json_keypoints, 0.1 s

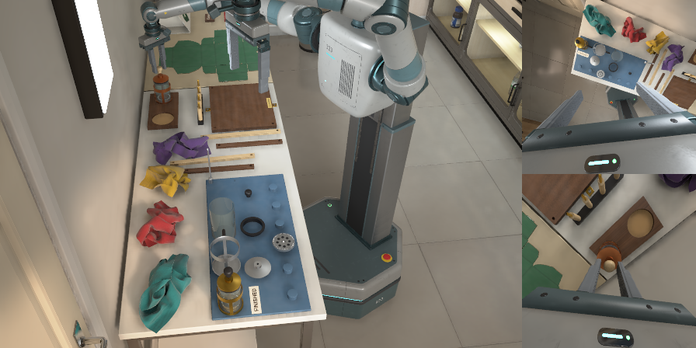R 466 -788 178, -1 0 -100, 98 21 -1, 38. L 584 141 647, 0 0 -100, 0 -100 0, 128. Base. Camera 1216 1159 1377, -41 -62 -67, -83 56 -1
{"right": {"points": [466.9, -788.1, 298.1, 437.7, -794.0, 178.3, 494.4, -782.1, 177.9]}, "left": {"points": [584.0, 141.2, 767.3, 583.7, 67.4, 647.2, 583.8, 215.4, 647.3]}, "base": [0.0, 0.0, 0.000]}

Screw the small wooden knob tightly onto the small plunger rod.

{"right": {"points": [467.1, -788.1, 298.6, 447.4, -810.5, 178.8, 485.0, -766.5, 178.4]}, "left": {"points": [584.0, 141.5, 767.2, 583.7, 67.4, 647.2, 583.7, 215.4, 647.2]}, "base": [0.0, 0.1, 0.000]}
